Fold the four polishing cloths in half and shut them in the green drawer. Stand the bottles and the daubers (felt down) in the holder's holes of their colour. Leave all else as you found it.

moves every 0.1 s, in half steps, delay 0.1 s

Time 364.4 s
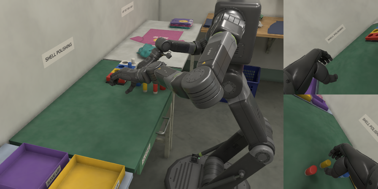C530 R502674593494600497410493458042t515518624i521575626m504575626r488576622l473578610e596642638 L475641516458587526574549453051t515486624i521420626m504421626r488420621l472418609e541592421

R501520502
R501516502
R501508502
hold
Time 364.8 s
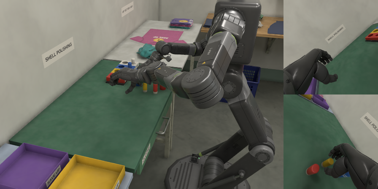C530 R502678593494600497410493458042t515518624i521575626m504575626r488576622l473578610e596642637 L475641516458587526574549453051t515486624i521420626m504421626r488420621l472418609e541592421

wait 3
Rt500503500i500496500m500497500r500497500l499499500
Rt500509500i500491500m500491500r500491500l499494500
Rt500512500i500487500m500487500r500487500l500490500
Rt500511500i500494500m500492500r500492500l500490500
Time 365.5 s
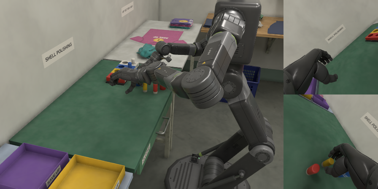C530 R502678593494600497410493458027t515526624i521567626m504567626r488568622l472572610e597642637 L475641516458587526574549453051t515486624i521420626m504421626r488420621l472418609e541592421

Rt500504500i500494500m500494500r500494499l500496500
Rt500499500i500498500m500499500r500496500l500494499
Rt500504499i500495499m501497499r500493500l500492499
Rt501511497i499494498m501497498
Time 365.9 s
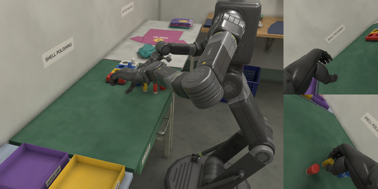C530 R502678593494600497410493458020t515528625i521563626m504563626r488561622l472563609e597642637 L475641516458587526574549453051t515486624i521420626m504421626r488420621l472418609e541592421

Rt501515495i499493497m500496498l500496500
hold
Rt500509498i500493499m500495499r500498500l500498500
Ri500493499
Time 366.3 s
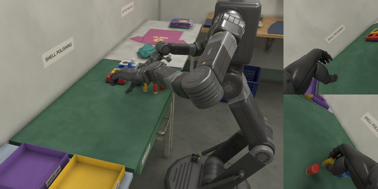C530 R502678593494600497410493458017t516531624i521563625m503563626r488557622l473559609e597642637 L475641516459587526574549453051t515486624i521420626m504421626r488420621l472418609e541592421

Rt500508498
hold
Rt500508498i500495498m500497499
hold
hold
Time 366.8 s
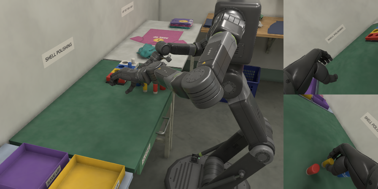C530 R502678593494600497410493458018t516529624i521562626m504563626r488556622l473558609e597642637 L475641516458587526574549453051t515486624i521420626m504421626r488420621l472418609e541592421

R498488501
R497476500t500509498
R492462499499500498500
R489456498
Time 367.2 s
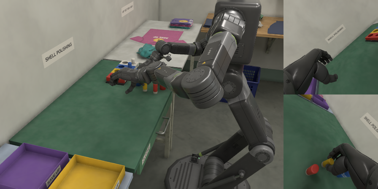C530 R501675593494600497410493458018t516529624i522562625m503563626r488555622l473558609e595642638 L475641516458587526574549453051t515486624i521420626m504421626r488420621l472418609e541592421

R477454500499504498500
R466456501500506500500
R457456502500508500500
R455458503500508500500
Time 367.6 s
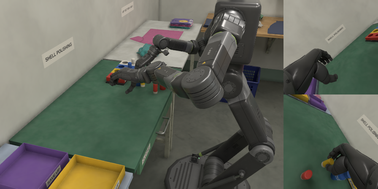C530 R496667593495600497408494460018t516529624i522562625m503563626r488555622l473558609e587640637 L475641516458587526574549453051t515486624i521420626m504421626r488420621l472418609e541592421

R455460506500510500500
R457466509500510500500
R458474521500512500500
R460482533500512500500
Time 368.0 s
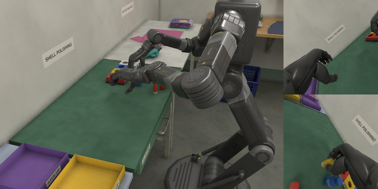C530 R488660594495600498406494466018t516529624i522562625m503563626r488555622l473558609e579638635 L475641516459587526574549453051t515486624i521420626m504421626r488420621l472418609e541592421

R459488543500514500500t500508498
R461492544498516501500
R460494547500516503500
R463494548501514502500
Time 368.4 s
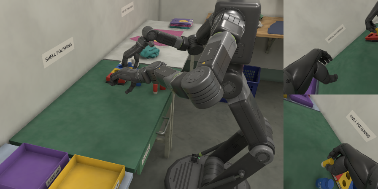C530 R479658602495600498403494476018t516529624i522562625m503563626r488555622l473558609e574636635 L475641516459587526574549453051t515486624i521420626m504421626r488420621l472418609e541592421

R461492549500514500500
R464494549500516500500
R470498550500516500500
R479502553501516502500
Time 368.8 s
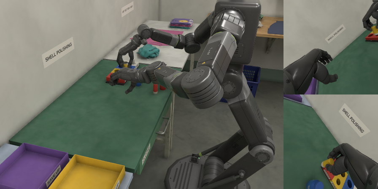C530 R472657611494600498401494485018t516529624i522562625m503563626r488555622l473558609e570633635 L475641516459587526574549453051t515486624i521420626m504421626r488420621l472418609e541592421

R492506556501516502500
R500510560500518500500
R504512562500518500500
R504512562500518500500
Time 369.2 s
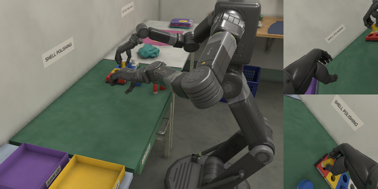C530 R470659622494600499400494497018t515529624i522562625m503563626r488555622l473558609e571632638 L475641516459587526574549453051t515486624i521420626m504421626r488420621l472418609e541592421

R504512559501516502500
R504512559500516500500
R506516558500518500500
R506518555500518500500
